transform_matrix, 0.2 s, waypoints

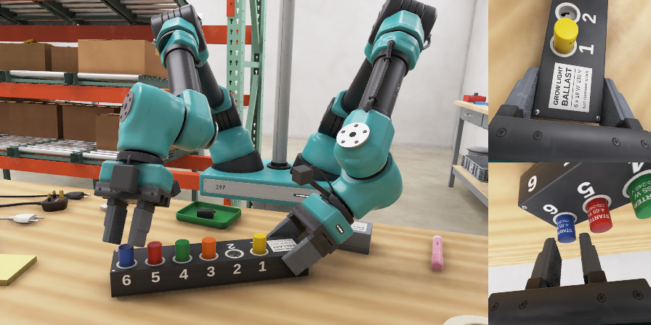R 861 -77 84, 51 3 -86, -7 100 -1, 26. L 728 135 30, 37 -69 -62, -88 -48 0, 70. Camera 1307 206 322, -94 -24 -24, -25 97 3
right matrix: -0.859 -0.071 0.506 0.861 -0.064 0.997 0.031 -0.077 -0.507 -0.005 -0.862 0.084; gripper: 0.026
left matrix: 0.299 -0.879 0.372 0.728 -0.547 -0.477 -0.688 0.135 0.782 0.002 -0.623 0.030; gripper: 0.070

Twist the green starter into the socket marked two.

right matrix: -0.854 -0.167 0.492 0.852 -0.147 0.986 0.079 -0.060 -0.499 -0.005 -0.867 0.105; gripper: 0.029
left matrix: 0.307 -0.876 0.371 0.728 -0.541 -0.482 -0.689 0.135 0.783 0.011 -0.622 0.030; gripper: 0.055
